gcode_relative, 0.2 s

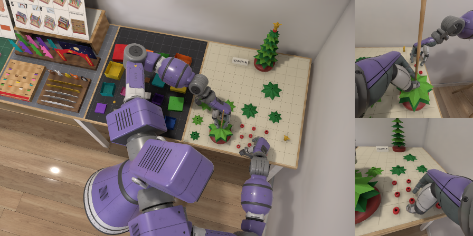R 510 82 32, -23 39 -89, 86 51 0, 22, tips 15 21 125, 15 72 126, 7 43 74, -10 40 66. L 400 182 101, -19 -54 -82, -94 33 0, 2, tips 17 -35 124, 16 -59 125, 7 -45 63, -10 -43 56. Base. Camera 191 -259 1437, 2 37 -93, 96 -25 -8

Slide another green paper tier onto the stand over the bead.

T1 G91 G1 X0.0 Y0.0 Z-0.4 A0.0 B0.0 C0.0 S21.2
T1 M100 (thumb) 0.3 1.8 0.3
T1 M100 (index) 0.1 -1.9 0.5
T2 G91 G1 X0.6 Y-0.4 Z-0.1 A0.0 B0.0 C0.0 S0.0
T2 M100 (thumb) -0.2 1.1 0.2
T2 M100 (index) -0.3 -1.3 0.3
